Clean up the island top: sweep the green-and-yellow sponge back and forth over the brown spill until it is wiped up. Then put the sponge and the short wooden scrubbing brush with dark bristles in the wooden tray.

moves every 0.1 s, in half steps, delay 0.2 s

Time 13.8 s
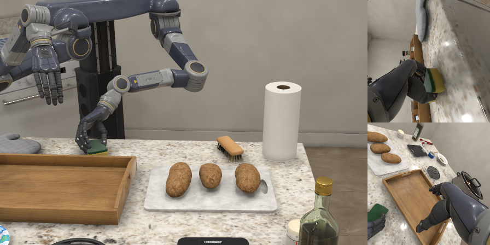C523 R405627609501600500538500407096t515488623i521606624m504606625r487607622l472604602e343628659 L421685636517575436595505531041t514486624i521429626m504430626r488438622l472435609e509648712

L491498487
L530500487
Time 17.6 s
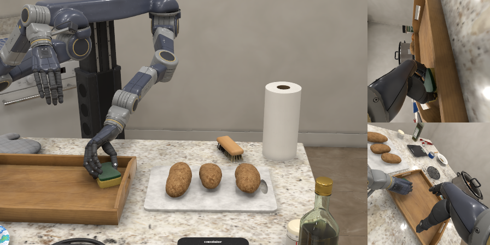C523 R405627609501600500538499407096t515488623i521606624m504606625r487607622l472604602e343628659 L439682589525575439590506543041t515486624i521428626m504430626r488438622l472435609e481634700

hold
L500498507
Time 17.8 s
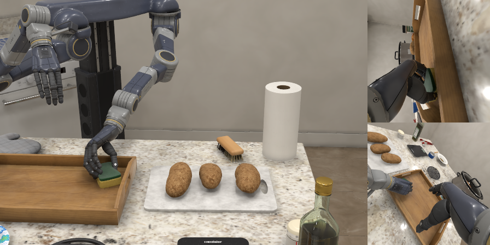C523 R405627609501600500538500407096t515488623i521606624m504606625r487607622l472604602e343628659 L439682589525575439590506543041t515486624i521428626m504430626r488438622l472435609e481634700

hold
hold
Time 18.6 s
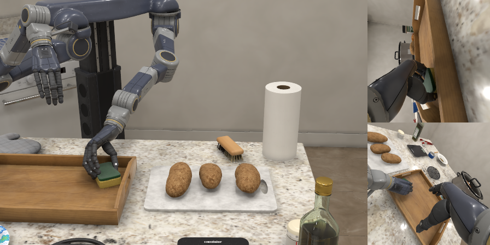C523 R405627609501600500538500407096t515488623i521606624m504606625r487607622l472604602e343628659 L439682589525575439590506543054t514490625i521421626m504422626r488428623l471424611e481634700

Lt501505499i500496499m500495499r500492499l501494498
L501498504t500501500r500495499
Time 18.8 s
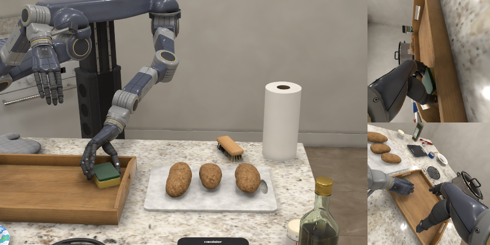C523 R405627609501600500538500407096t515488623i521606624m504606625r487607622l472604602e343628659 L439682589525575439590505543075t515498625i521408626m504409626r488412623l472409609e481634700

hold
hold
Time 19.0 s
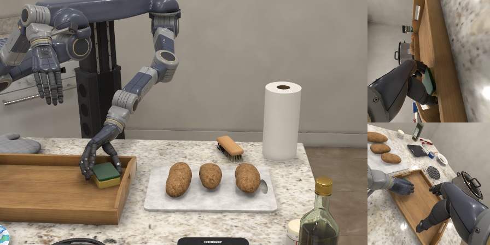C523 R405627609501600500538500407096t515488623i521606624m504606625r487607622l472604602e343628659 L439682589525575439590505543081t515502624i521406625m504405625r488408622l473408608e481634700

Lt500499500
hold
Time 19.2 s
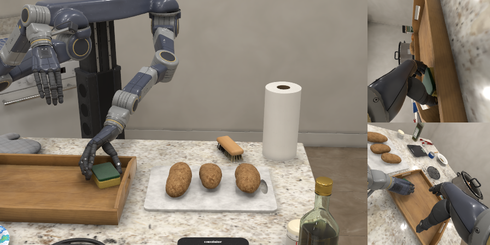C523 R405627609501600500538500407096t515488623i521606624m504606625r487607622l472604602e343628659 L439682589525575439590506543080t515501625i521406625m504406625r488406622l472406607e481634701

hold
Rt500502501i500498501m500498500r500498500l500498501 L501478504
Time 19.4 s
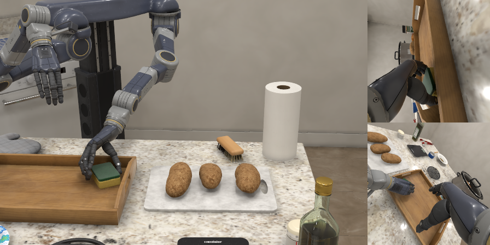C523 R405627609501600500538500407096t515488623i521606624m504606625r487607622l472604602e343628659 L439682589525575439590506543079t515500625i521406625m504406625r488406622l472406607e481634701

Rt500510501i500490501m500489500r500489500l500492504 L501456504
Rt500511501i500489501m500488500r500488500l500492504 L503430508e526464492
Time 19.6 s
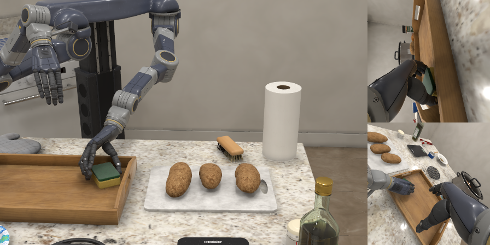C523 R405627609501600500538500407096t515488623i521606624m504606625r487607622l472604602e343628659 L439682589525575439590505543079t515500625i521406625m504406625r488406622l472406607e481634701

Rt500513500i500487500m500488500r500488500 L508412511
Rt500505501i500499500m500499500r500495500l500496502 L527412528500494500500
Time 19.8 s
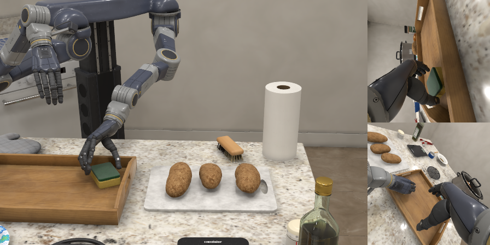C523 R405627609501600500538500407091t515494624i521599626m504600625r488600622l472600605e343628659 L439676589525575439590506543079t515500625i521406625m504406625r488406622l472406607e483632700

Rt500520501i500491501m500495500r500495500l500495502 L548424545500488500500
Rt500504500i500499500m500499500 L568452560500482500500
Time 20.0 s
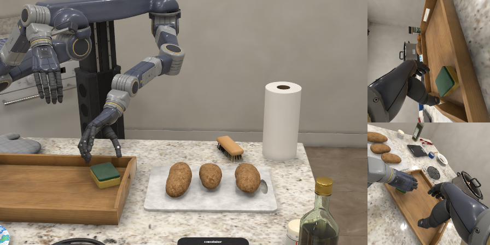C523 R405627609501600500538500407076t515501624i521592625m504593625r488593622l472596606e343628659 L441666590525575439590506544079t515500625i521406625m504406625r488406622l472406607e487628699

R503498505t501517499i500490500m500494500r500498500 L577474568500480500500
R517502507497494502500t500493499i500501499m500498500 L581484571502480499500e588492536
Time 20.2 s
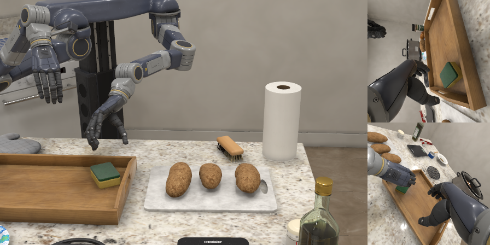C523 R405627609501600500538500407067t515509626i521590626m504593625r488591622l472593608e343628659 L447659595529574440587506548079t515500625i521406625m504406625r488406622l472406607e497624700

R536508514492488503500l501499500 L581486571502480499500e582492541
R561516521491480504500 L581486571500480500500e574498543
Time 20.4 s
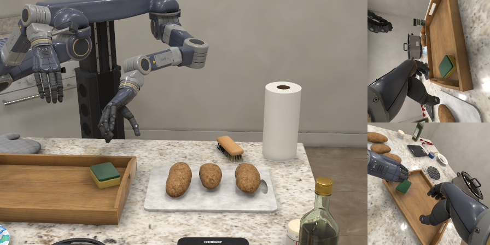C523 R405627609501600500538499408059t515514625i521586626m504590625r488590622l472591608e343628659 L456657603533574442583506555079t515500625i521406625m504406625r488406622l472406607e509624704

R582522526487472506500l501499501 L581488571501480502500e570500549
R595524529485468506500t500498500l500499501 L582486569501480502500e564496550
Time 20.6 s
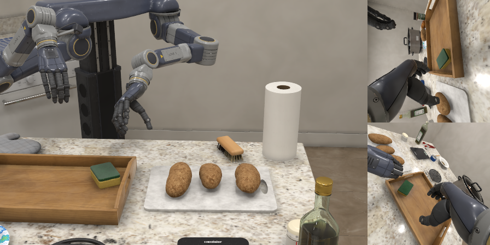C523 R410628610499600496543497410067t515507625i521588625m504589625r488590622l472591608e344629657 L465655610538574445579505561079t515500625i521406625m504406625r488406622l472406607e518622708

R601528530485468506500 L582486569502480499500
R601526532483468507500l500501500 L581486571502480499500
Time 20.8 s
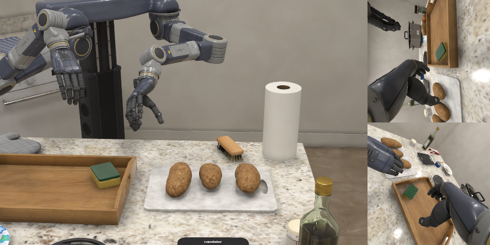C523 R420631613497600491554494416069t515505624i521589625m504589625r488590622l473591608e347630654 L474654618541575447574506567079t515500625i521406625m504406625r488406622l472406607e526623714

R599526531483468507500e550500460 L580486569502480499500
R599526531485466506500e551498462 L581486568502480499500
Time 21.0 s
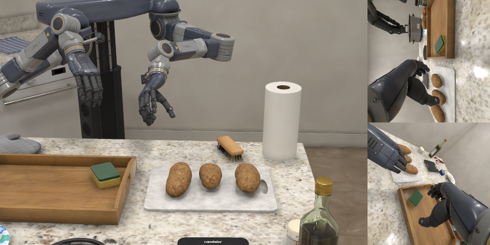C523 R431634615496599485564491424070t515504625i521589625m504590625r488590622l473590609e352631650 L483653625545575451569506572079t515500625i521406625m504406625r488406622l472406607e533622720

R599528531485466506500e557498463 L582486569500480500500
R599528531485468506500e564500463 L582484569500480500500
